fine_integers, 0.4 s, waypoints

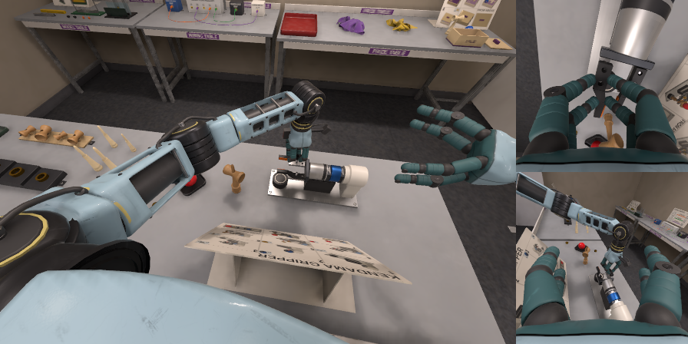R 455 -150 1223, 17 96 -20, 97 -13 21, 112, tips 19 -66 131, 19 66 131, -19 66 131, -19 -66 131. L 577 65 968, 0 -1 -100, -90 -44 0, 13, tips 18 14 131, 19 -15 131, -19 -11 130, -19 11 131. Base. Camera 123 25 1481, 55 21 -81, 36 -93 0
45545,-15029,122263,-13906,-14442,-13623,11170,1857,-6585,13115,1857,6570,13121,-1857,6570,13121,-1857,-6570,13121,57651,6506,96762,26558,-16651,67,1280,1841,1376,13065,1857,-1524,13132,-1857,-1139,13032,-1857,1088,13109,0,0,0

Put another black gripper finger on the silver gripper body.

45534,-15042,122265,-13907,-14456,-13627,11170,1857,-6583,13116,1857,6567,13123,-1857,6567,13123,-1857,-6567,13123,57674,6458,94948,26568,-16663,70,0,1874,33,12535,1857,1092,11846,-1857,1129,11760,-1857,-1379,11748,15,-8,4
